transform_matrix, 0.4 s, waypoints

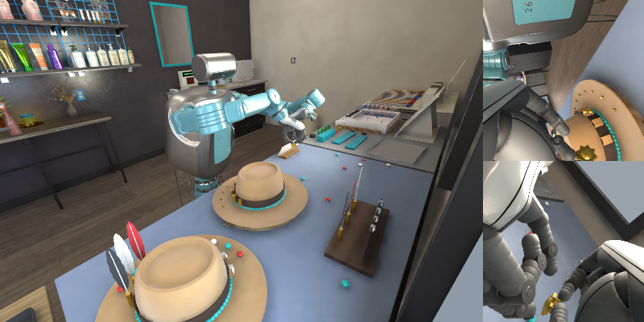R 558 -101 965, -2 7 -100, 98 18 0, 0, tips 18 35 107, 19 55 108, 6 45 63. L 546 -66 982, 22 -74 -64, 97 25 4, 21, tips 15 -22 124, 15 -72 125, 7 -43 74. Base. Camera 716 -978 1320, -38 81 -44, 92 40 -6
right matrix: -0.183 0.983 -0.017 0.558 0.980 0.184 0.074 -0.101 0.076 -0.003 -0.997 0.965; gripper: 0.000; thumb: 0.018 0.035 0.107; index: 0.019 0.055 0.108; middle: 0.006 0.045 0.063
left matrix: -0.129 0.968 0.217 0.546 0.625 0.249 -0.740 -0.066 -0.770 0.040 -0.637 0.982; gripper: 0.021; thumb: 0.015 -0.022 0.124; index: 0.015 -0.072 0.125; middle: 0.007 -0.043 0.074
base: 0.000 0.000 0.000

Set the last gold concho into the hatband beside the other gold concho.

right matrix: -0.183 0.983 -0.017 0.557 0.980 0.184 0.074 -0.101 0.076 -0.003 -0.997 0.965; thumb: 0.019 0.042 0.104; index: 0.020 0.050 0.105; middle: 0.006 0.044 0.063
left matrix: -0.070 0.962 0.263 0.554 0.631 0.247 -0.735 -0.085 -0.772 0.115 -0.625 0.964; middle: 0.006 -0.044 0.073
